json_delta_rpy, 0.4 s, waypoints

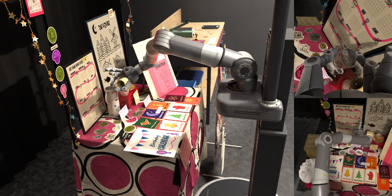R 817 -134 227, 76 41 -50, 64 -56 53, 31, tips 0 -28 176, 30 124 158, 0 26 178, -30 123 158. Camera 65 1293 913, 32 -84 -44, -95 -32 -8

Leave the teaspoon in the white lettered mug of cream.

{"arm": {"position": {"x": -1.7, "y": -1.3, "z": 0.8}, "thumb": {"thumb_x": 0.0, "thumb_y": -0.2, "thumb_z": -0.1}, "index": {"index_x": 0.0, "index_y": 0.4, "index_z": -0.3}, "middle": {"middle_x": 0.0, "middle_y": 0.1, "middle_z": -0.1}, "ring": {"ring_x": 0.0, "ring_y": 1.8, "ring_z": -1.2}}}
